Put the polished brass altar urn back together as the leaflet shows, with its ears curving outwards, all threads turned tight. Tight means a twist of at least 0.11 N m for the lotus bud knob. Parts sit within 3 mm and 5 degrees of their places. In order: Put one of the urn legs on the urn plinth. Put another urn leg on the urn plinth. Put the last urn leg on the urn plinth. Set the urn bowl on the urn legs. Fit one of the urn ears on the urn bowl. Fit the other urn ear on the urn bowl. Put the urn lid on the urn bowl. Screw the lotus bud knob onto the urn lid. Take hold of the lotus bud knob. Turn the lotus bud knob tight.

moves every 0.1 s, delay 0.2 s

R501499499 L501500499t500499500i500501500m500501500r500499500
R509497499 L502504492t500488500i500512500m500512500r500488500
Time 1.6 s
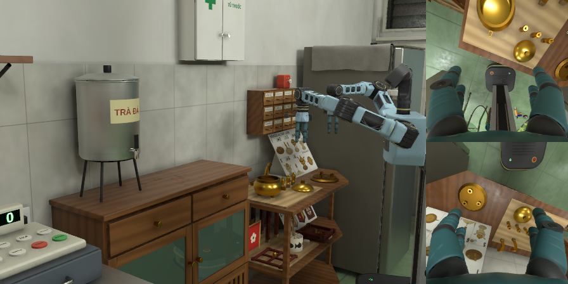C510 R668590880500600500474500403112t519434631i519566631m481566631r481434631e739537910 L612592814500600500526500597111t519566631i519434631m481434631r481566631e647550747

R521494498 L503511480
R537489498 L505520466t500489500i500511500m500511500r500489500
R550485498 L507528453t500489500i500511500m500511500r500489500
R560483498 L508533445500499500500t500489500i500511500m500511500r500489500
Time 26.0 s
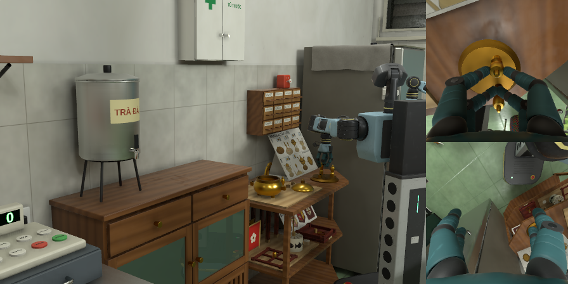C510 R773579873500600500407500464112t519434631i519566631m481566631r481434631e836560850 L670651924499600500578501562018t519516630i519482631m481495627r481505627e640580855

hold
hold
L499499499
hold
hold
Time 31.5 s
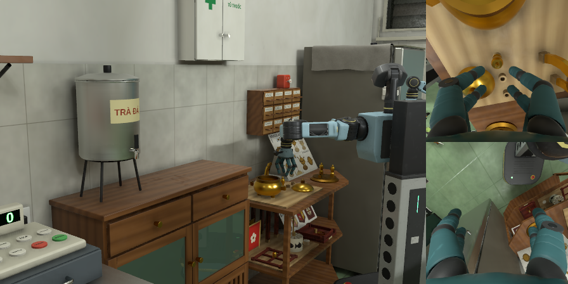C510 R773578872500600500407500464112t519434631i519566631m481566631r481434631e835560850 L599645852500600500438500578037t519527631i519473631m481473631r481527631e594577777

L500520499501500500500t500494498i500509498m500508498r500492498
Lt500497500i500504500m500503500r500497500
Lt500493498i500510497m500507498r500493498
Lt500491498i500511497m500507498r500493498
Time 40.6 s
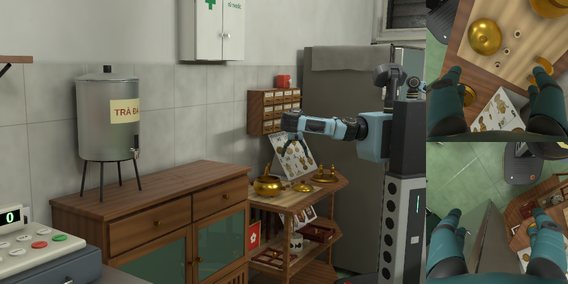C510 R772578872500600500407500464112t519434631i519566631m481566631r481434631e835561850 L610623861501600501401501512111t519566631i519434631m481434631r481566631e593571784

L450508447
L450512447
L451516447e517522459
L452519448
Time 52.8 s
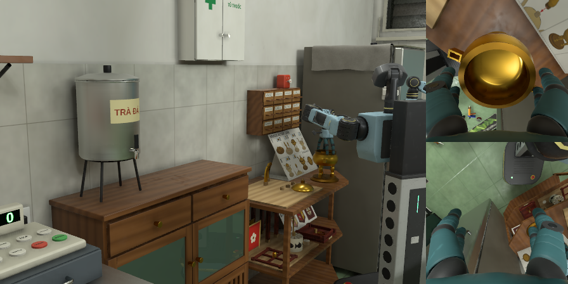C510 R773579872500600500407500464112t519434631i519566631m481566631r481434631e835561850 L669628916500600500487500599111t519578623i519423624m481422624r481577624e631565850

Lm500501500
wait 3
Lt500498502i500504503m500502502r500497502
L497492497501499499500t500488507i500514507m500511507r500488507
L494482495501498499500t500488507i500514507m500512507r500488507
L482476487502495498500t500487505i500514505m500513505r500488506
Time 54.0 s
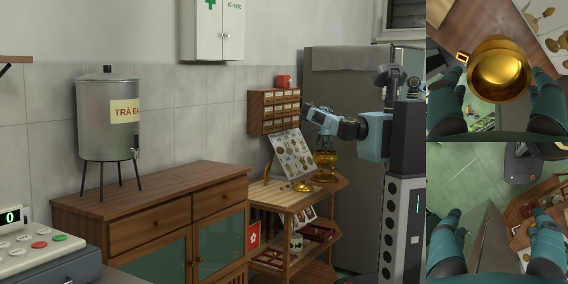C510 R773579873500600500407500464112t519434631i519566631m481566631r481434631e835561850 L663621912502600503480497598104t519560631i519439631m481438631r481563631e621561843

L439500458506482492500t500488500i500512500m500511500r500488500
L439505458506482492500t500488500i500512500m500511500r500488500
L439510458505482491500t500488500i500512500m500511500r500488500
L439514459505482491500t500488500i500512500m500511500r500488500
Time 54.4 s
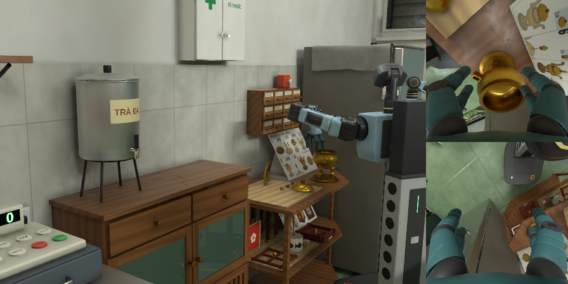C510 R773578872500600500407500464112t519434631i519566631m481566631r481434631e835561850 L645620901509599512461492592075t519545631i519453631m481451631r481549631e603563823

L439517460504482491500t500488500i500512500m500511500r500488500e477517434
L438516462504483491500t500488500i500512500m500512500r500488500
L437515466504484491500t500493500i500512500m500512500r500488500
L434512471504485491500t500495500i500505500m500512500r500489500
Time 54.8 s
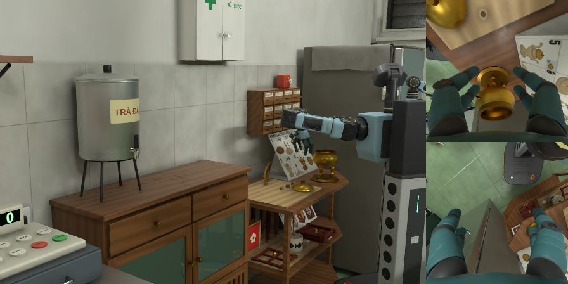C510 R772578872500600500407500464112t519434631i519566631m481566631r481434631e835561850 L626624889515597520443492582047t519530631i519467631m481464631r481535631e594568802

L432510475503486492500t500496500i500506500m500506500r500494500
L430507480503487493500t500499500i500502500
L430505483502487493500t500492498i500513497m500511497r500489497
L433506485502489494500t500499500i500502500m500503500r500498500
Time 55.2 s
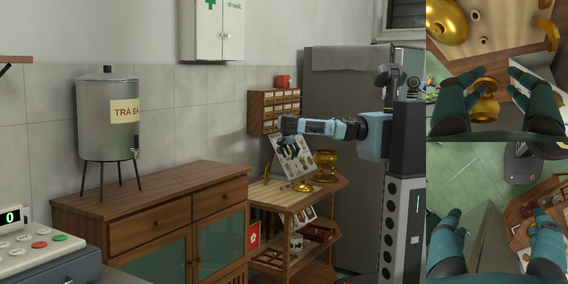C510 R772578872500600500407500464112t519434631i519566631m481566631r481434631e835561850 L605628880521594527430495571031t519523631i519476631m481475631r481524631e593573788

L438509487502490494500m500501500
L452514491502492496500
L467519494501494497500
L482517496t500501500
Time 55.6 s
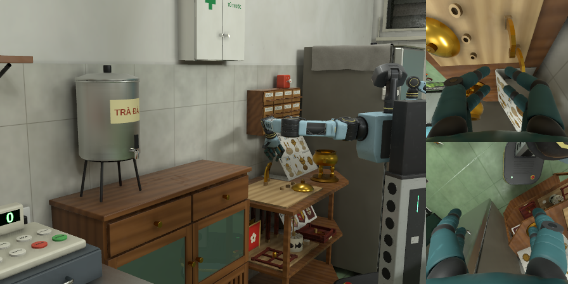C510 R772578872500600500407500464112t519434631i519566631m481566631r481434631e835561850 L584630876525591532422499563025t519521631i519480631m481479631r481521631e593575785

L492511498
hold
hold
hold
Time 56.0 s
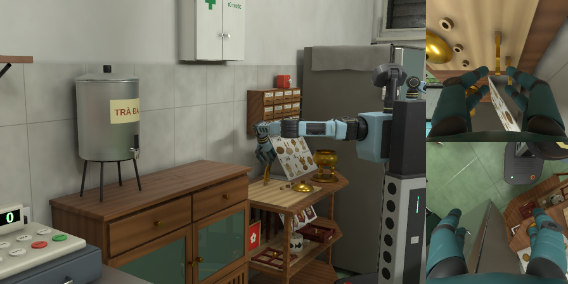C510 R772578872500600500407500464112t519434631i519566631m481566631r481434631e835561850 L577635875526591534420501560027t519522631i519479631m481478631r481522631e592576786

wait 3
L502499500
L502499501
hold
hold
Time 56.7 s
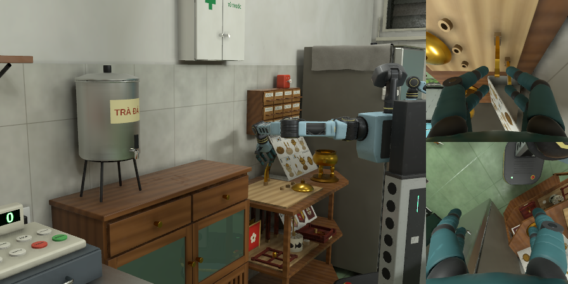C510 R772578872500600500407500464112t519434631i519566631m481566631r481434631e835561850 L577635875525591534420500559027t519522631i519479631m481478631r481522631e592576786

hold
L500509499
L500519499501500500500t500495500i500505500m500505500r500494500
L500526499
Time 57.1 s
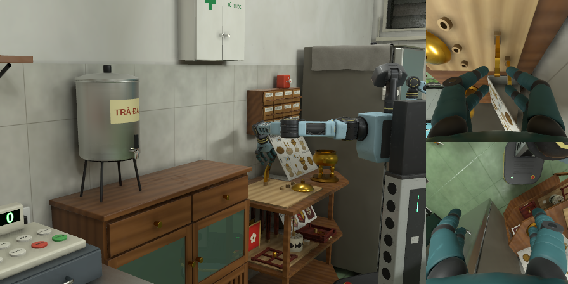C510 R772578872500600500407500464112t519434631i519566631m481566631r481434631e835561850 L578636876525591534420500559027t519522631i519479631m481478631r481522631e592576787

L500525499t500495500i500506500m500505500
L501518499t500495500i500506500m500505500r500494500e499501503
Lt500495500i500505500m500505500r500494500e499499502
Lt500495500i500506500m500505500r500494500
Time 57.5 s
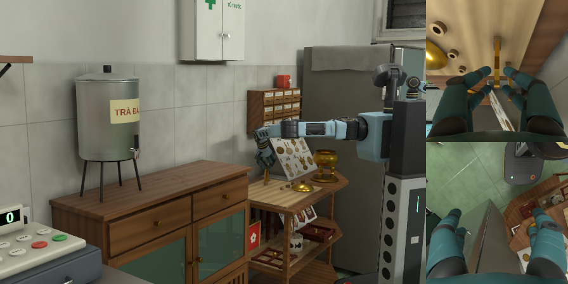C510 R772578872500600500407500464112t519434631i519566631m481566631r481434631e835561850 L577643876526590534420500560017t519517631i519484631m481483631r481517631e592577787

Lt500495500i500506500m500505500r500494500
Lt500495500i500506500m500505500r500494500
Lt500497500i500501500m500501500r500500499
Lt500494497i500510495m500510496r500490495
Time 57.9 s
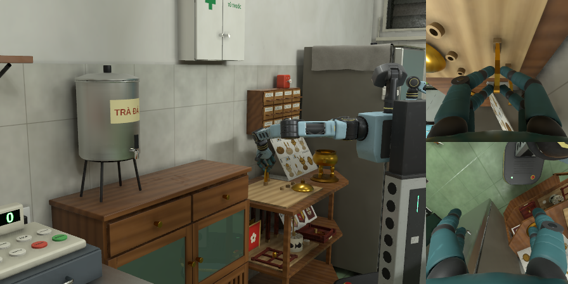C510 R772578872500600500407500464112t519434631i519566631m481566631r481434631e835561850 L578644876525590534420500559005t519511632i519490632m481488632r481511632e592577788

Lt500489494i500519490m500519491r500481490
L500498500t500485491i500525485m500525486r500475486
L500486500t500486492i500524486m500523487
L501471499500500501500t500486493i500523487
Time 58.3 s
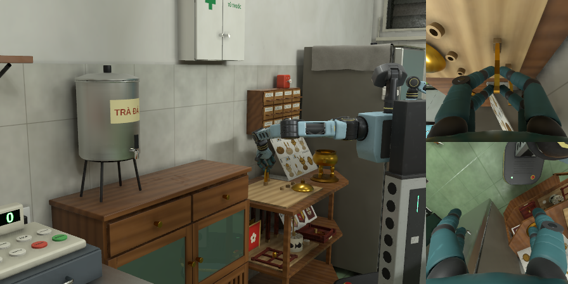C510 R772578872500600500407500464112t519434631i519566631m481566631r481434631e835561850 L578644876525590534420500559002t519509630i519491631m481489631r481510631e592577788

L506456497500502502500
L514447495500505503500
L528447490500510505500
L543451486499515507500
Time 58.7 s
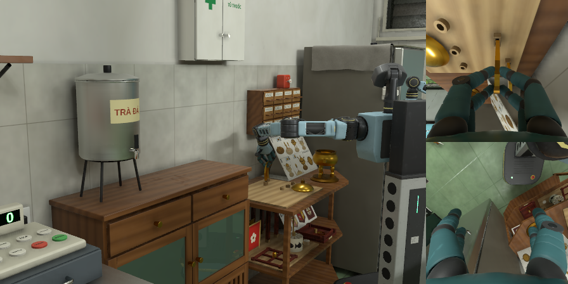C510 R772578872500600500407500464112t519434631i519566631m481566631r481434631e835561850 L579634875525591534421499561002t519509630i519491631m481490631r481510631e593575785

L554458483499521509500
L561464483498525511500
L565470487497531513500
L568475493497536514500
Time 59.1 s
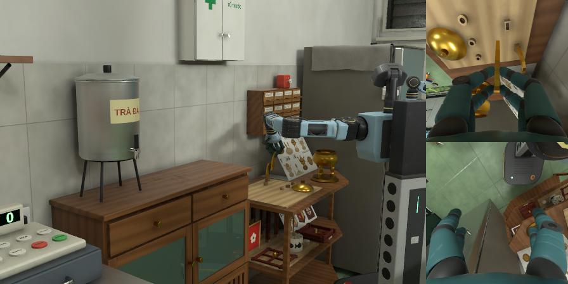C510 R772578872500600500407500464112t519434631i519566631m481566631r481434631e835561850 L593620871522593529434492574002t519509630i519491631m481490631r481510631e593574779

L571481501496542514500e499483529
L572484507495546514500e499479541
L571488511493549513500
L569491514492551512500
